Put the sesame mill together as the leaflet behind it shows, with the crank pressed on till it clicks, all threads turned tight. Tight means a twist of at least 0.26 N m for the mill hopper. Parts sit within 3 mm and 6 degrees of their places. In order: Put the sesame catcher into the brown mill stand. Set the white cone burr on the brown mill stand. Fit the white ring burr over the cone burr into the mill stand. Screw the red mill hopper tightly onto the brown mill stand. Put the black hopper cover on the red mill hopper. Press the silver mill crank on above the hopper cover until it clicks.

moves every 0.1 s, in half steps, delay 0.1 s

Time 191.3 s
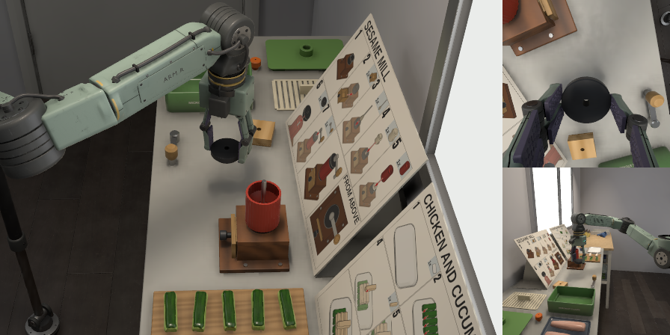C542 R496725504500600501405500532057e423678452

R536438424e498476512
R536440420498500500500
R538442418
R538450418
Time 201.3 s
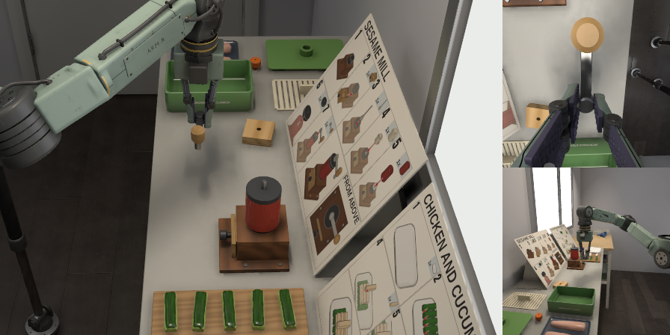C542 R486716513498600501400498498017e421674453

R557468408498498500500e498500498
R557472406498496500500e504500502
R557472404e510500506
R557476406498498500500e516502512
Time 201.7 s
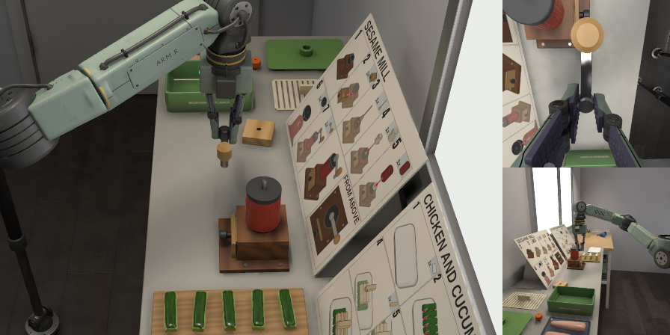C542 R497709493498600501400498496017e422675453

R559480406e522500518
R558486410498498500500e526500522
R550490420e526502522
R536500444e520504516
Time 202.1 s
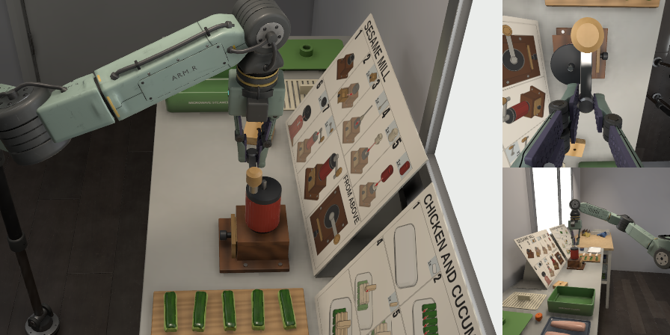C542 R508706474497600501400497495017e427675457

R524508466
R512508486
hold
hold
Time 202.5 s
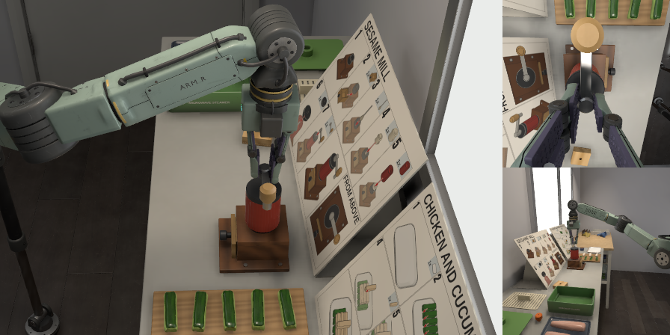C542 R512707470497600500400497495017e429676458

hold
R500506500
R500512500
R500518500
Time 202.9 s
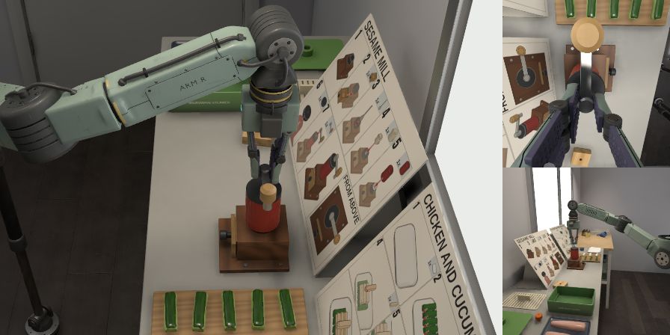C542 R512708470498600500400498495017e429676458

R500518500
R500520500
R500520500
R500522500
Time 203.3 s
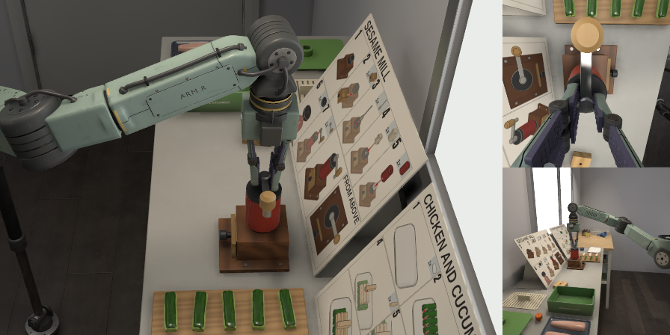C542 R512712470498600500400498495017e428679456

R500524500
R500530500
R502536500
R502536500
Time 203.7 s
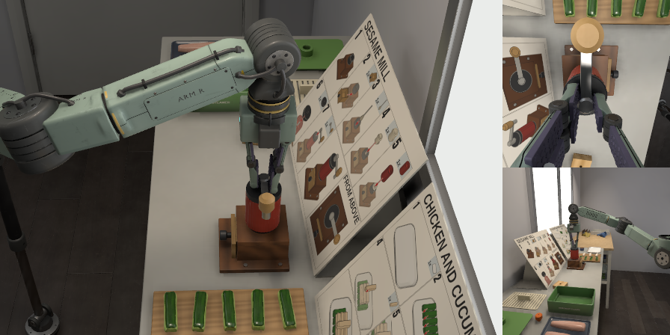C542 R511713470499600500400499495018e428680455

hold
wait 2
R502522498
R502514498504498502500
R502506496
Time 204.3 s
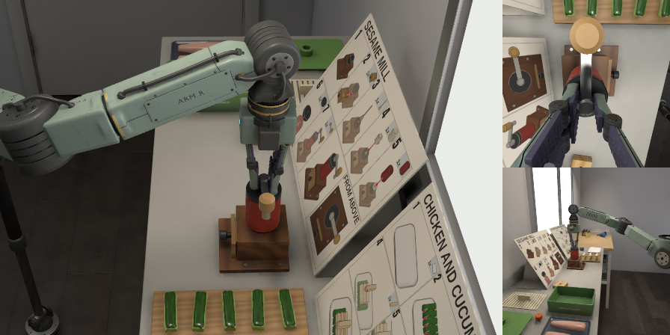C542 R511714470498600500400498495017e428680455

R502500498504500502500e498496502
R500498498
R500500500500500500519
hold
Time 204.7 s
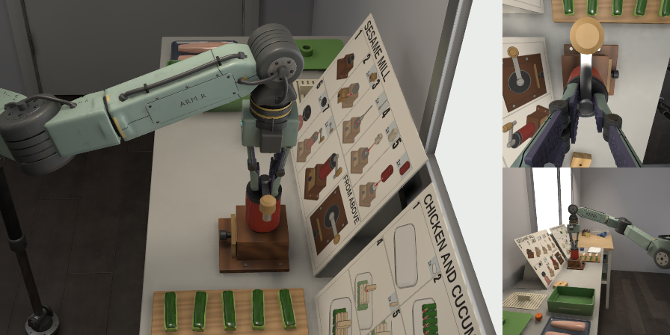C542 R512713469497600502400497495017e428680455

hold
hold
hold
hold
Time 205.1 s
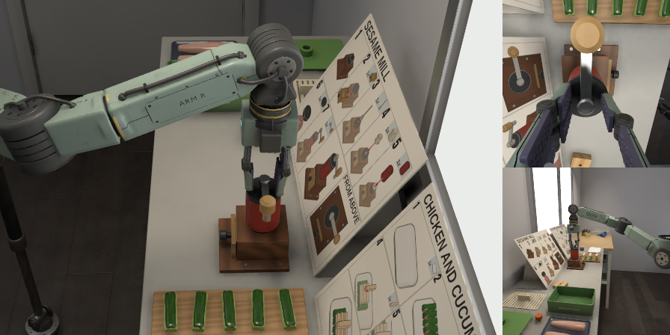C542 R512713469498600502400498495036e428680455

R500498500
R500488500
R500474500
R500456502
R498438502500500500540
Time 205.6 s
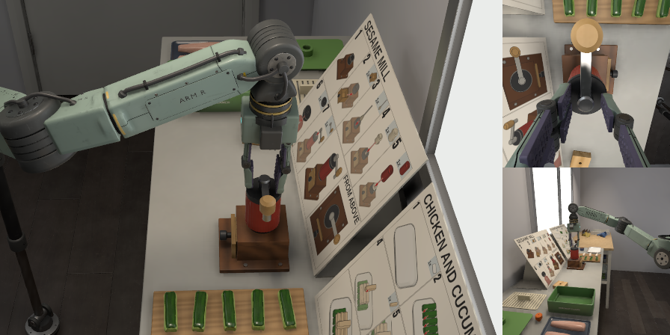C542 R512711469497600502400498495036e428679456

R488420506500500500540
R476412512500500500540e492452524
R466414518500500500540e480446520
R462426518500500500540e472446514
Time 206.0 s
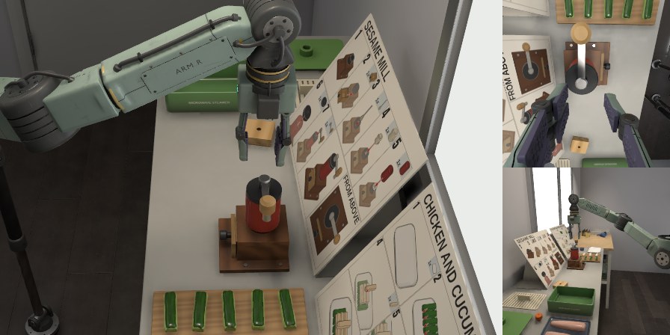C542 R509696471498600502400498495048e429671461

R470448514500500500533e476458510
R480468510e484472506
R490488504e494488502
Re498496500
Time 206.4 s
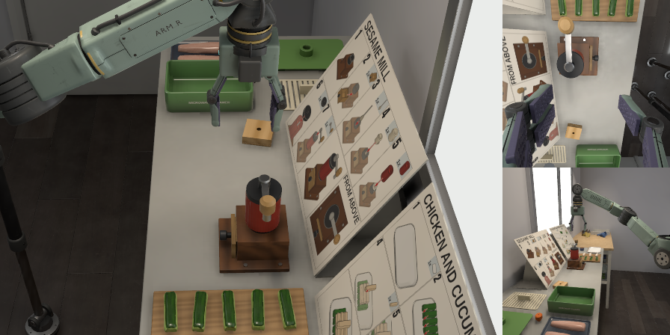C542 R503684474498600502400498495083e424663463

hold
hold
hold
hold
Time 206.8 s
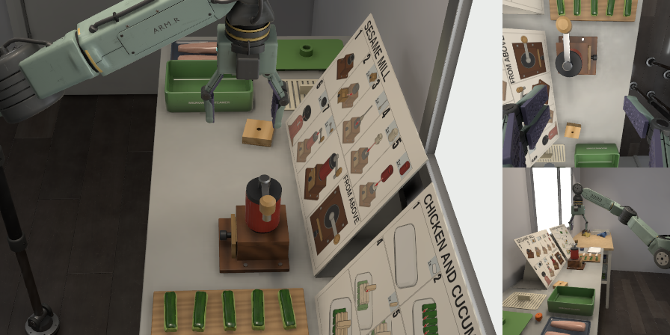C542 R503683474498600502400498495090e423662463

hold
hold
hold
hold
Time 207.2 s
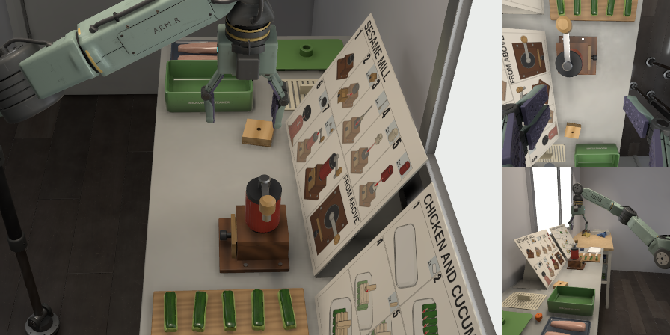C542 R503683474498600502400498495090e423662463

hold
hold
hold
hold
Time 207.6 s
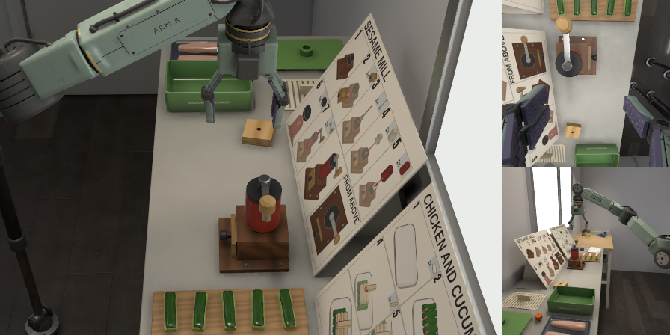C542 R503683474498600502400498495090e423662463

done
